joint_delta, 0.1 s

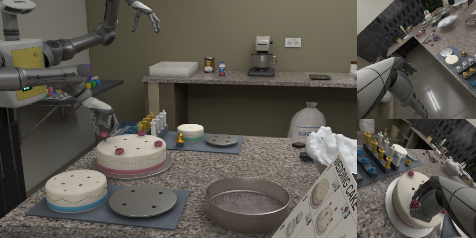R joints 64 72 -62 118 -118 61 -131, 560 -205 118, -1 0 -100, 95 31 -1, 23, tips 15 32 134, 26 70 135, 7 71 135, -11 47 60. L joints 63 87 -12 116 91 -103 45, 532 414 476, 0 0 -100, -100 0 0, 104, tips 9 10 133, 25 -112 135, 6 -113 135, -11 -113 131. Torso joints 732. Base. Camera 1167 -1494 547, -23 94 -26, 97 23 -1

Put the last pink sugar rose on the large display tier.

R495498498499493496501485t501517495i499492498m500492497r500499500 B500500500
